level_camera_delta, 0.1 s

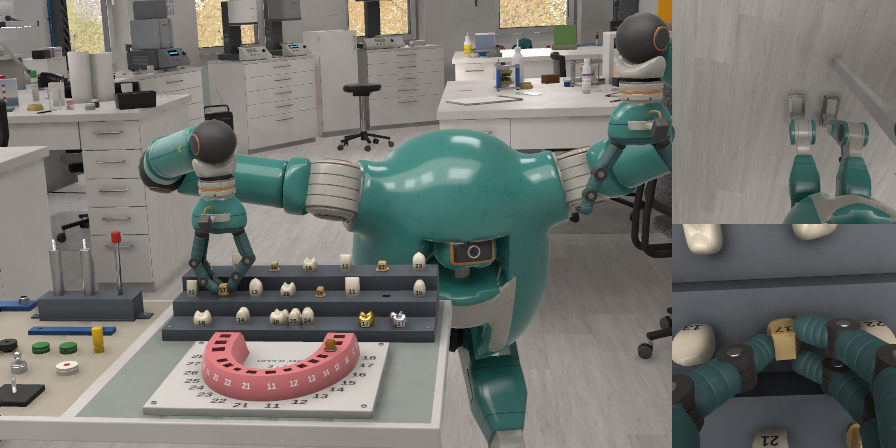R -205 442 1542, 0 100 0, -99 0 13, 9, tips 0 -13 145, 12 13 147, -12 12 147. L 426 302 1382, 0 100 0, -100 0 -3, 126, tips 0 75 145, 12 -74 147, -12 -74 147. Base. Camera 510, -1 22 97, 100 4 0

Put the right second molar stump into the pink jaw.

R502479497500500500491t500505498i500496498m500495498 B500500500
